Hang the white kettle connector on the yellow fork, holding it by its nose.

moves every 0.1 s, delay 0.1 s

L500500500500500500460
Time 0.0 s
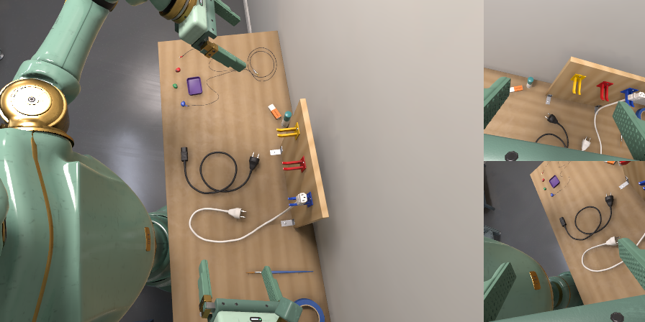C573 R501646241480568570592537490110e490654150 L503632346570571497509486401110e423638386

L501502496500500500460
L503505489501500500472
L507509479
L512515470502499500500
L515519462502499499500
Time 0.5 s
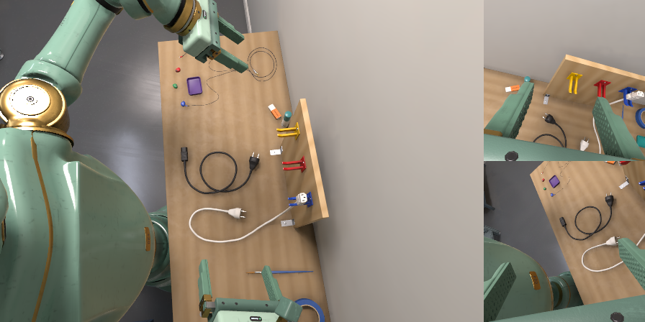C573 R501646241480568570592537490110e490654150 L505635340570571498509487401064e427639385

L517521456502500499500
L517522454503500500500
L517522454503499500500
L517521455503499499500
L516522455502500499500e539511469
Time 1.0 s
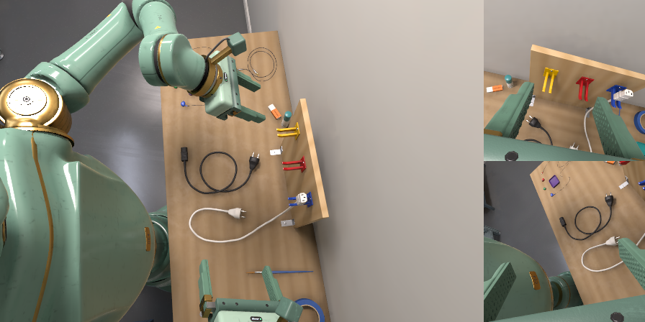C573 R501646241480568570592537490110e490654150 L514646318570571502511492401064e448643376

R499499500 L516521455502500499500e537512467
L517522454502500499500e535511464
L517522454503500499500e533510460
L517522455503499500500e529511459
L516521457502499500500
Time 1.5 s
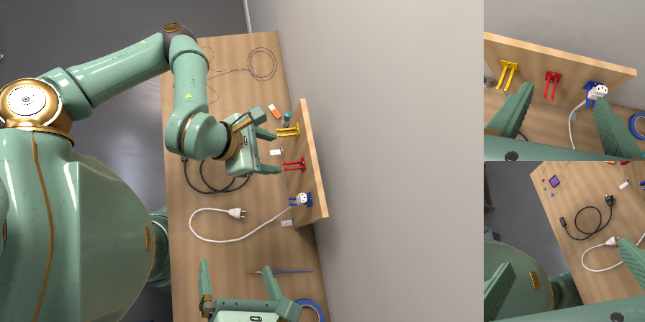C573 R501646241480568570592537490110e490654150 L523658294571570506512497401064e468648358

L514519460502500499500
R499500500 L511516467
L508511477501500499500
L505506487
hold
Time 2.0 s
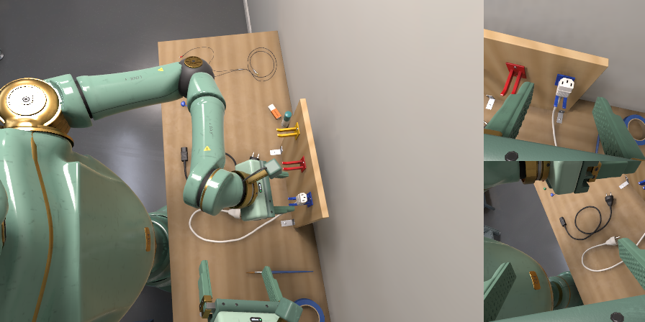C573 R501646241480568570592537490110e490653150 L529666277572569509513500401064e477652340

hold
hold
hold
L503504500
L507510500500500500474
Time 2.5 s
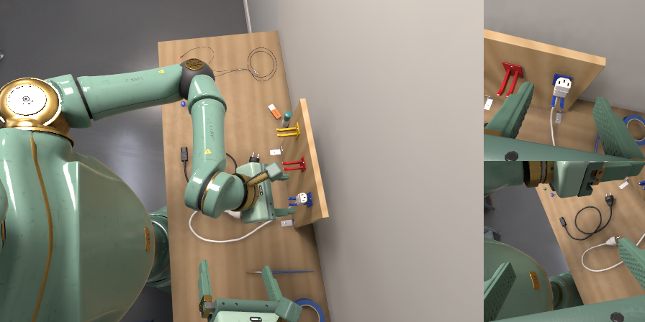C573 R501646241480568570592537490110e490653150 L530666276572569509512500401064e477652339

L511517501
L514520501
L515522501500501500500
L516522501
L515522502
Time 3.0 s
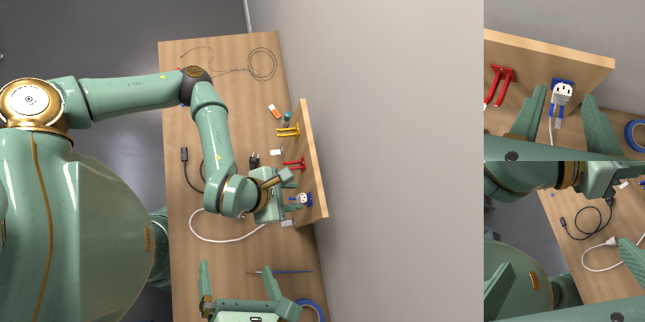C573 R501646241480568570592537490110e490653150 L537676276572569509512500401038e476658338

L514520502500500500500
L510515501
L506508500
hold
L500500500
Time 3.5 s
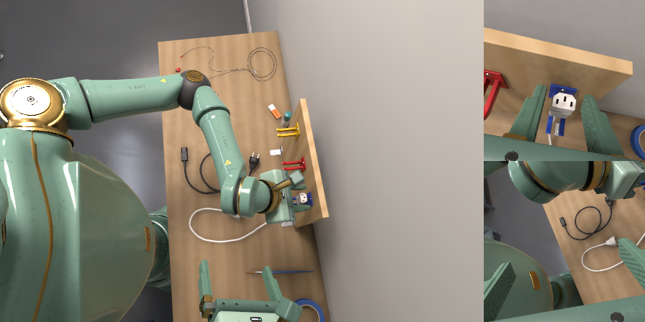C573 R501646241480568570592537490110e490653150 L542684277571570509512500401038e475661337

hold
L500500501500500500475
hold
L499499500
hold
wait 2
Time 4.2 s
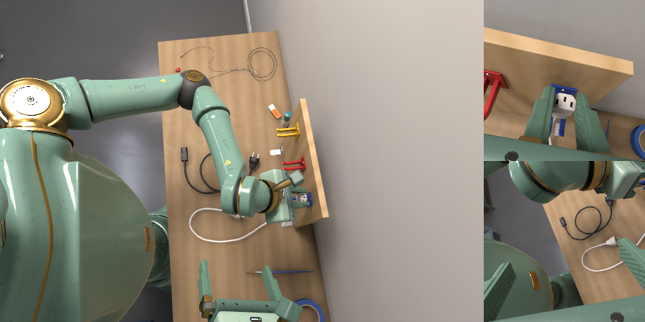C573 R501646241480568570592537490110e490653150 L542684277571570509512500401022e475661338

hold
hold
hold
L499499500
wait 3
L500495500
L498490500
L490488498e501500499
L481489498
L472494501
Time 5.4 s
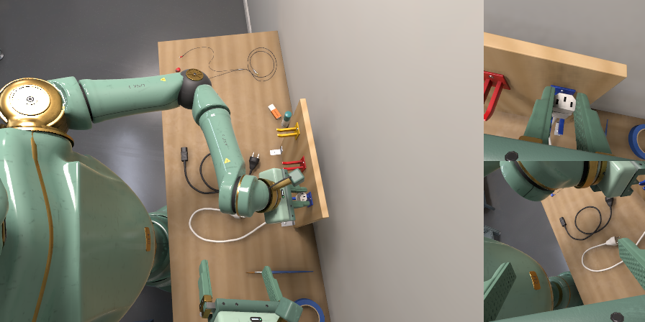C573 R501646241480568570592537490110e490654150 L541681277571569508512500401022e475660338

L467498507
L472501522
L481501537
L489501546
L493501550
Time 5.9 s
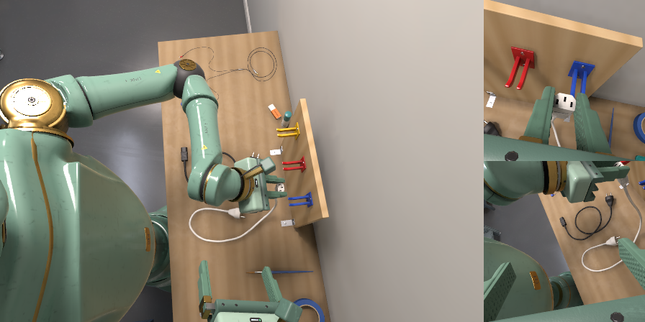C573 R501646241480568571592537490110e490654150 L528679285572569508512500401022e470662347

L494500551
L493500550
L494500551
L497500550
L501499539
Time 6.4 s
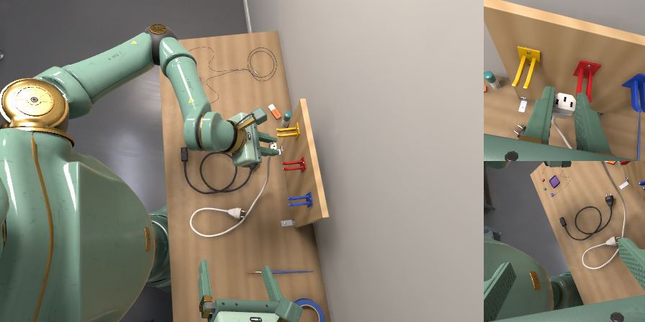C573 R501646241480568571592537490110e490654150 L525680311571569508512500401022e452659368

L505500526
L504500513
hold
L500499500
hold
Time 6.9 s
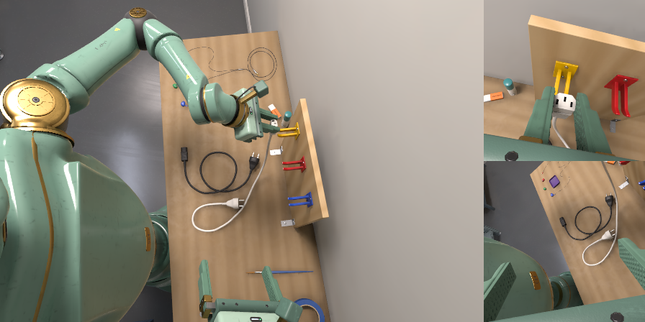C573 R501646241480568570592537490110e490654150 L526680323571570509512500401022e443656375

hold
hold
hold
hold
L503499500
L507500500
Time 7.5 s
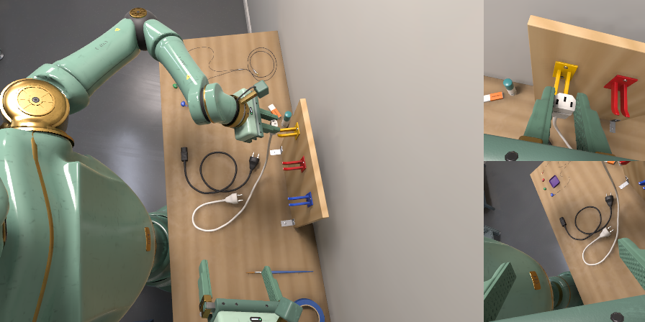C573 R501646241480568570592537490110e490654150 L526680323571569509512500401022e444656375

L512500501
L516500502
L517500502
L516501502
L513505502
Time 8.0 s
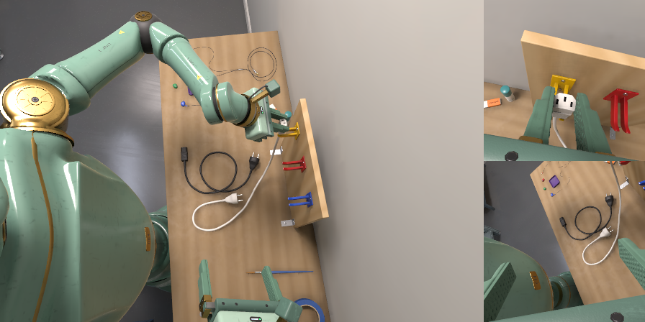C573 R501646241480568570592537490110e490654150 L533680324571570509512500401022e447657373

L509510501
L504510500
L500507500
L499503500
hold
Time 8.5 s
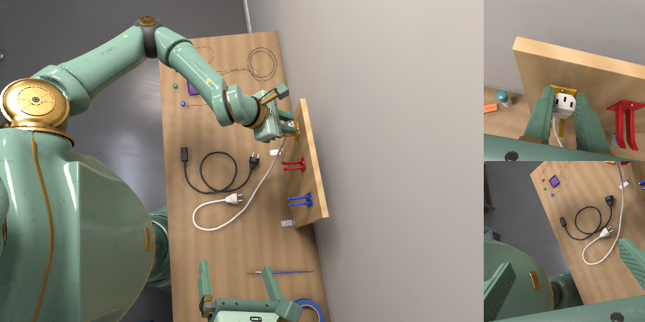C573 R501646241480568570592537490110e490654150 L537684324571570509512500401022e448659371

hold
hold
L499501500500500500530
hold
hold
hold
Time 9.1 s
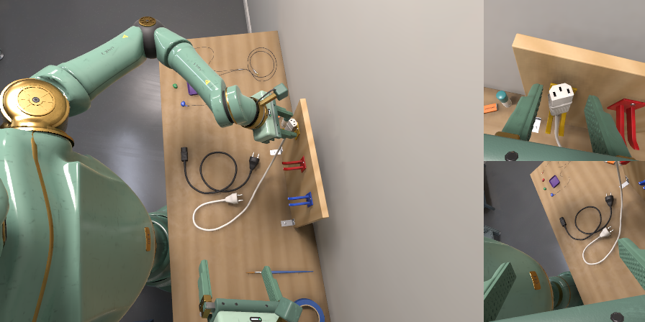C573 R501646241480568570592537490110e490654150 L537684324572569509512500401052e448659371

L498498500
L495494499
L490488498
L485482498
L480477498
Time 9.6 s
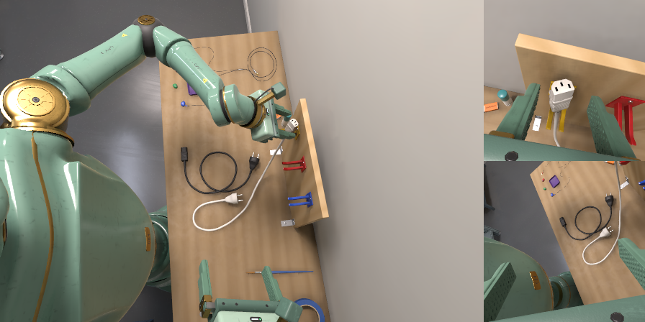C573 R501646241480568570592537490110e490654150 L535682324572569509512500401052e448658372

L476473497
L474470496
L474470496
L478475497
L484482498499500501500
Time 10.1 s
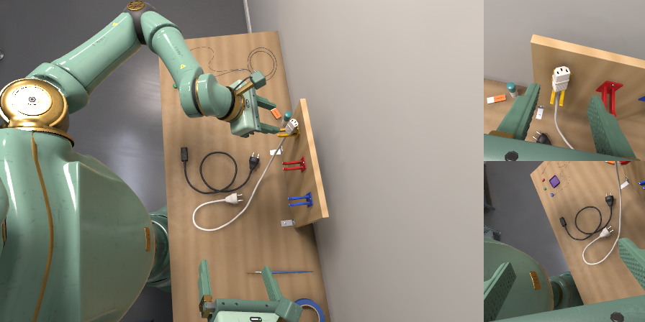C573 R501646241480568570592537490110e490654150 L523668322572569509512500401052e445650376

L491489499
L496495499
hold
hold
hold
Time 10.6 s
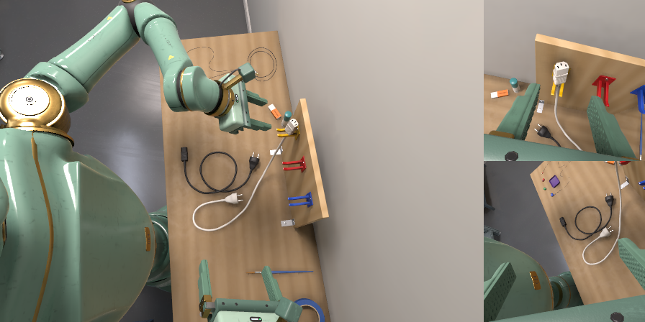C573 R501646241480568570592537490110e490654150 L518663322571570508512500401052e444647377

hold
hold
hold
hold
hold
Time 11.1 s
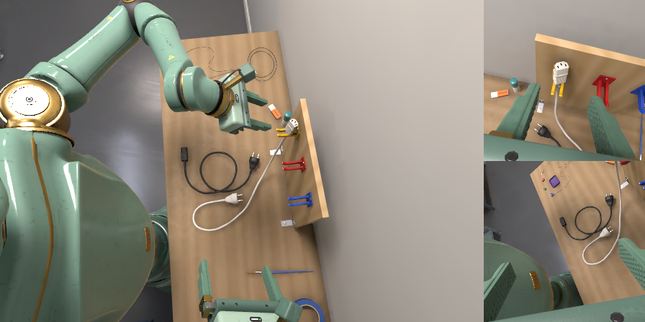C573 R501646241480568570592537490110e490654150 L518663322571570508512500401052e444647377

hold
hold
hold
hold
hold
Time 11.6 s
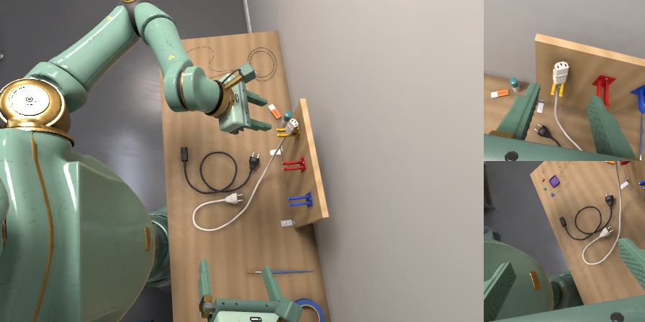C573 R501646241480568570592537490110e490654150 L518663322571570508512500401052e444647377

done
